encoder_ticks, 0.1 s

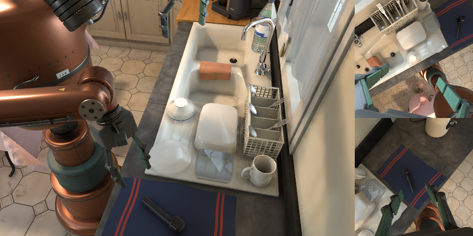R joints 96 25 -78 72 -96 78 -122, 611 95 245, 29 6 -95, 16 -99 -2, 73. L joints 117 1 86 132 56 98 66, 316 466 417, 0 0 -100, 0 -100 0, 138. Torso joints 544. Camera 1014 -28 882, -57 38 -73, 56 83 0
3138,2335,1159,2866,958,2931,659,73,3377,2056,3022,3551,2688,3158,2794,138,544

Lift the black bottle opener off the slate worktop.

3102,2289,1124,2832,875,2839,659,73,3377,2057,3023,3550,2688,3158,2794,138,544
